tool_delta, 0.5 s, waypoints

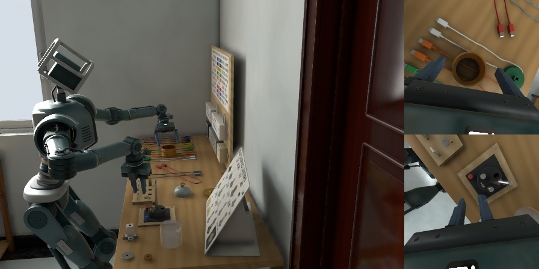R -259 675 1488, 6 98 20, 96 -1 -26, 28. L -208 722 2263, 23 83 -51, -91 0 -41, 109. Base. Camera 805, 0 29 96, 100 1 0

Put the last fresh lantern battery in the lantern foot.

R614429542508499466500 L500500500 B500500500
